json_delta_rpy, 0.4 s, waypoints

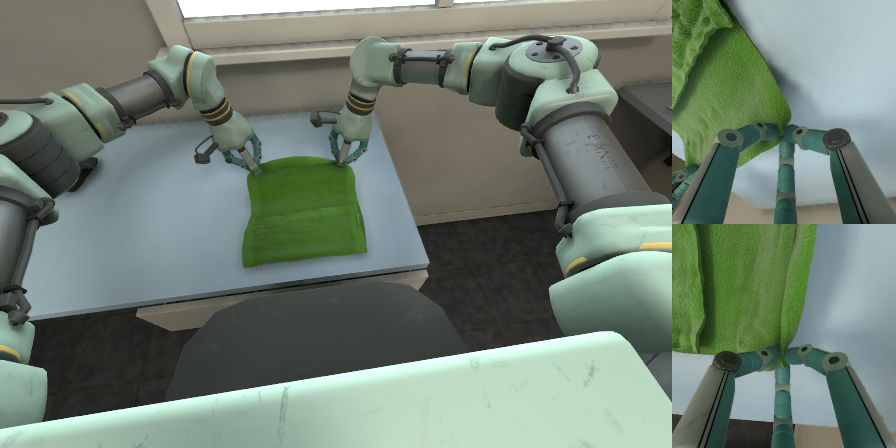R 611 -99 879, 0 22 -98, 93 -37 -8, 6, tips 0 -13 145, 8 3 142, -10 4 142. L 617 125 880, -1 -22 -98, 14 97 -22, 2, tips 0 8 143, 10 -7 143, -7 0 142. Base. Head -8 56. Camera 99 -10 1363, 55 -8 -83, -14 -99 0

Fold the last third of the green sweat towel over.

{"right": {"position": {"x": -22.2, "y": -0.4, "z": 28.7}, "rotation": {"roll": 9.1, "pitch": -6.9, "yaw": 17.7}, "grip": 0.00, "thumb": {"thumb_x": 0.0, "thumb_y": 16.6, "thumb_z": -9.4}, "index": {"index_x": -17.0, "index_y": -8.9, "index_z": -11.4}, "middle": {"middle_x": 18.5, "middle_y": -8.8, "middle_z": -11.7}}, "left": {"position": {"x": -22.4, "y": 0.7, "z": 30.3}, "rotation": {"roll": -9.5, "pitch": -7.4, "yaw": -17.3}, "thumb": {"thumb_x": 0.0, "thumb_y": -13.1, "thumb_z": -8.1}, "index": {"index_x": -18.9, "index_y": 12.9, "index_z": -13.2}, "middle": {"middle_x": 17.6, "middle_y": 6.7, "middle_z": -11.9}}, "head": {"pan": -0.1, "tilt": 0.0}}
